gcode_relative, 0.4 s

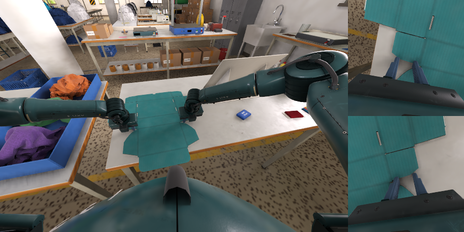R 553 -69 816, 33 2 -94, 21 -98 5, 36. L 483 242 816, 30 12 -95, 25 -97 -4, 36. Base. Head 1 45. Camera 110 1 1288, 71 1 -71, 2 -100 0

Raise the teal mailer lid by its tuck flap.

T1 G91 G1 X-60.7 Y-24.5 Z0.3 A0.0 B0.0 C0.0 S35.7
T2 G91 G1 X-61.5 Y-25.1 Z-0.6 A0.0 B0.0 C0.0 S35.8
